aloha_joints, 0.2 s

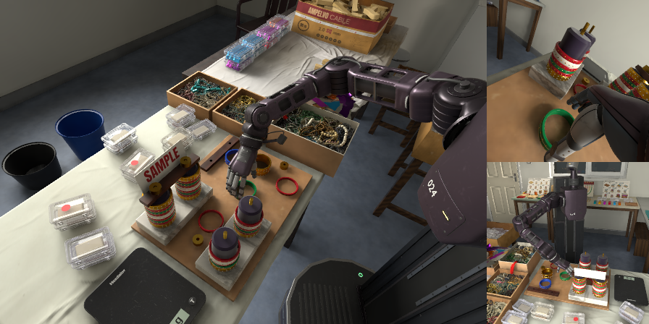R joints 62 57 -83 90 107 -47 -43, 475 -180 49, -12 8 -99, 45 89 1, 78, tips 13 -6 105, 18 85 106, 4 84 105, -11 85 102, -23 84 88. Torso joints 639. Base. Camera 497 326 693, -1 -68 -73, -99 -7 8
[1.089, 0.986, -1.453, 1.572, 1.866, -0.819, -0.746, 0.96, 0.013, -0.006, 0.105, 0.018, 0.085, 0.106, 0.004, 0.084, 0.105, -0.011, 0.085, 0.102, -0.023, 0.084, 0.088, 0.639, 0.000, 0.000, 0.000]

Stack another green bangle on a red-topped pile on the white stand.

[1.058, 0.970, -1.451, 1.543, 1.867, -0.799, -0.775, 0.96, 0.013, -0.006, 0.105, 0.018, 0.084, 0.106, 0.004, 0.084, 0.105, -0.011, 0.084, 0.102, -0.024, 0.085, 0.088, 0.639, 0.000, 0.000, 0.000]
